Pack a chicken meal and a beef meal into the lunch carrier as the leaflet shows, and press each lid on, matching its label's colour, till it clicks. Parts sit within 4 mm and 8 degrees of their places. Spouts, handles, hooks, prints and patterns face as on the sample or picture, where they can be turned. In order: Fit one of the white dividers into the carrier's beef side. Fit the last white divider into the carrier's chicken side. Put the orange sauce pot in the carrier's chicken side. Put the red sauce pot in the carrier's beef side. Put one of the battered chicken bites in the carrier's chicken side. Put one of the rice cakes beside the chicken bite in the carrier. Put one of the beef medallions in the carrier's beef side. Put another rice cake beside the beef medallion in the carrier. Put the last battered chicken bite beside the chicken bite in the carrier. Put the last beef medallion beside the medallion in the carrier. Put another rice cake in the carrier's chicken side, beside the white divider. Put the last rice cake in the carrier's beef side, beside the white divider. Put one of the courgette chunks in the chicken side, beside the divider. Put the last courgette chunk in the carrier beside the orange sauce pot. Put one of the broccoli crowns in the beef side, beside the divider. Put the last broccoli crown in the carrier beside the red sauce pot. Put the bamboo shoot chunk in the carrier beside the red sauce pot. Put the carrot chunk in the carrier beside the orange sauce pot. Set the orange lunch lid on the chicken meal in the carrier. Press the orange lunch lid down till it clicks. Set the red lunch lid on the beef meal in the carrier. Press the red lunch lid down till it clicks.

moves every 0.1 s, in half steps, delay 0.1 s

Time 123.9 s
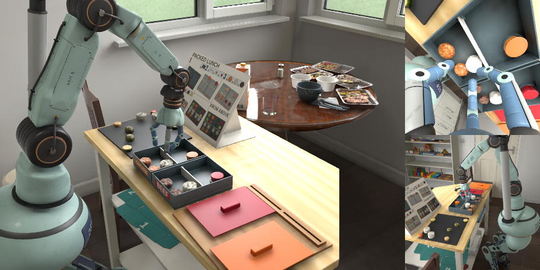C526 R469660555485599494586510451038t500453647i515509647m485509647e431540514

R479502625505506496500
R478502622505508496500
R478500622505508496500
R480502623505508496500
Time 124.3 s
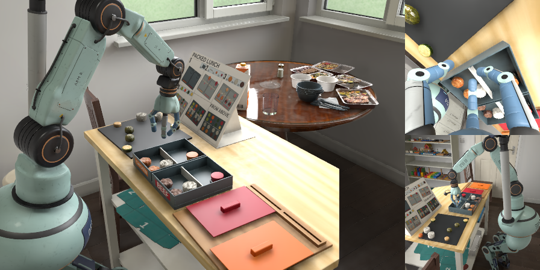C526 R464660582488599497584508447038t500453647i515509647m485509647e433545527

R480502623505508496500
R479502625505508496500
R478502622504508498500
R478502622502508497500
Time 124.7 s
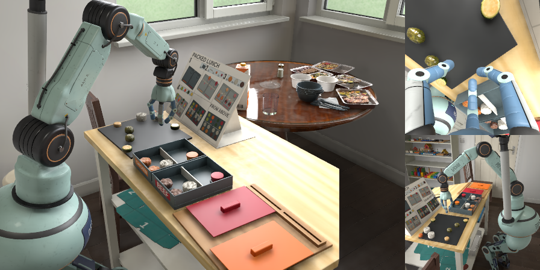C526 R460660608491600499581507442038t500453647i515509647m485509647e432553542

R480504623503506495500
R480508623505506496500
R481516618504506498500
R483528608504506498500
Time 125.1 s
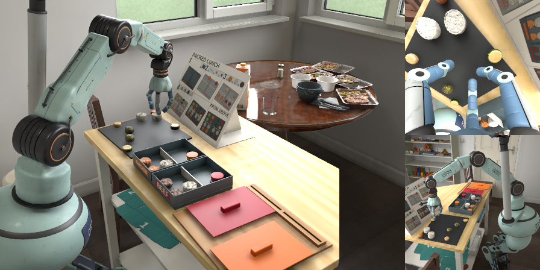C526 R455661635494600501578505438038t500453647i515509647m485509647e430567559

R488540578504504498500
R492544545504504498500
R498530518
hold
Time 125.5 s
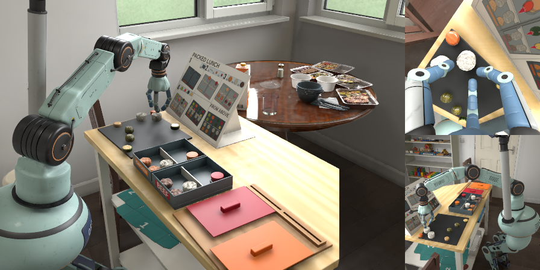C526 R452668653496600503576505435038t500453647i515509647m485509647e428585571

R502502501
R502500501
hold
Ri503501500m497502500
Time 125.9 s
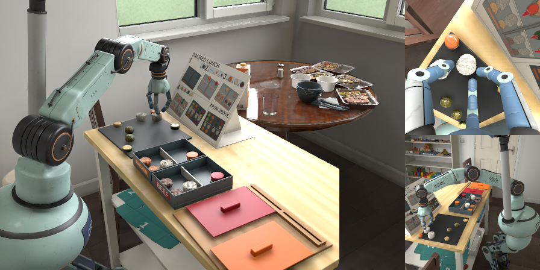C526 R452670654496600503576505435038t500453647i515509647m485509647e428586571

hold
Ri503501500
hold
hold
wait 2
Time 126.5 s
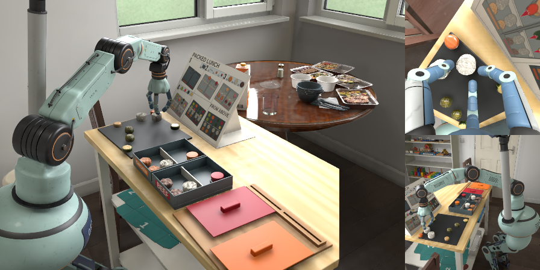C526 R452670654496600504576505435043t500453647i518510647m482511647e428586571

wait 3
R500514500
R497528501
R497530501
R500524500
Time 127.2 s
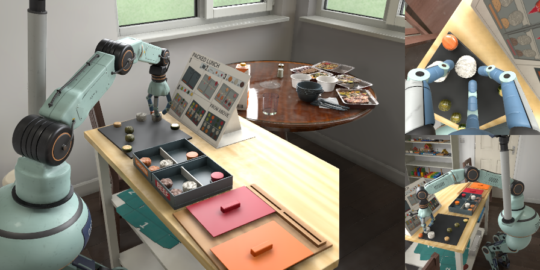C526 R452673654496600503576505435043t500453647i518510647m482511647e428587572

R502518501
R500510500
R500504500
hold
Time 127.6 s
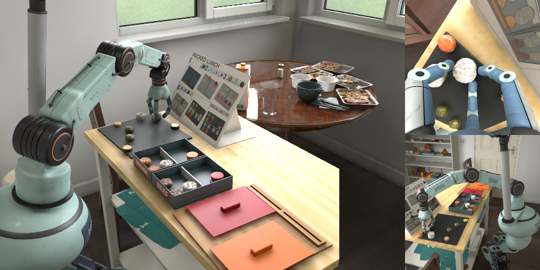C526 R452677654496600503576505435043t500453647i518510647m482511647e428589572

hold
Rt500507500i498499500m502498500
hold
Rt500507500
Rt500507499i498499500m502498500
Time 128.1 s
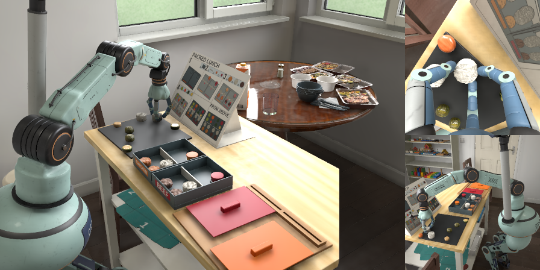C526 R452677654496600504576505435038t500458647i517510647m483510648e428589572

Rt500508499
Ri498498500m502498500
Ri498498500m502497500
Ri498497500m502496499
Rt500505499i499497500m502495499
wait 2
R500488500
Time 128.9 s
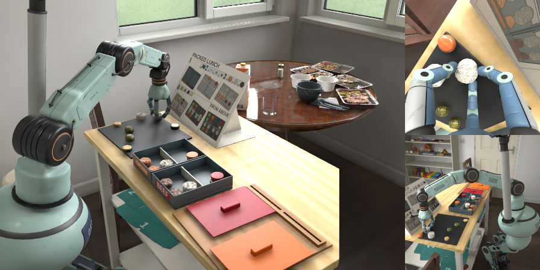C526 R452677654496600504576505435035t500461647i516510648m484510648e428589572

R500470500
R500446493501502498500i495497498
R500430481503506499500i494498498m502497499
R505432448504510500500
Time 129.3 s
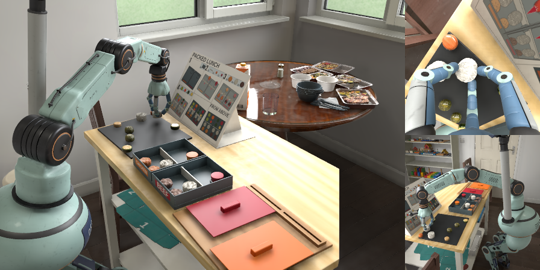C526 R452670653496600504575505434033t500462647i516509648m484508648e428585571

R507448412506512499500i494497497m503497499
R509472389506514499500i497498499m501498500
R509490382504516500500i500499500
R508500403504514500500i502500501m500499500
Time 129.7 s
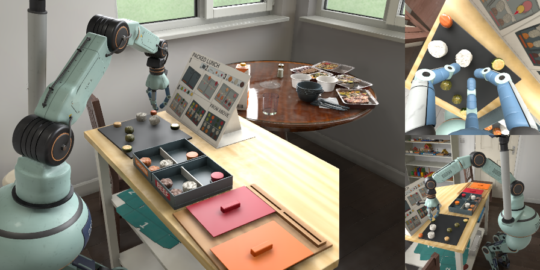C526 R454659637498600509569508428025t500465646i510506646m486505648e429563555

R503502452
hold
R499502502
hold
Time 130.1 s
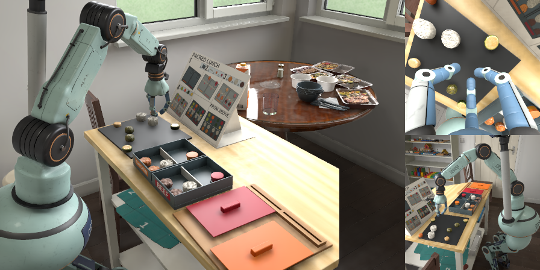C526 R455659624498599512565510424026t500466646i511506646m485505648e429554546

R500500500500500500500
R496506509497506501500
R490514522493512500500
R483528544490516501500
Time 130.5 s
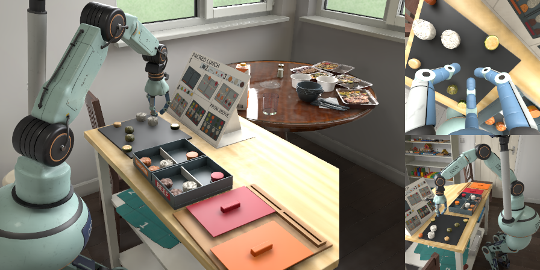C526 R454659625498599511563509423026t500466646i511506646m485505648e429555547

R476538563488520500500
R474542566489520498500
R476538559491518499500
R483522537496512500500
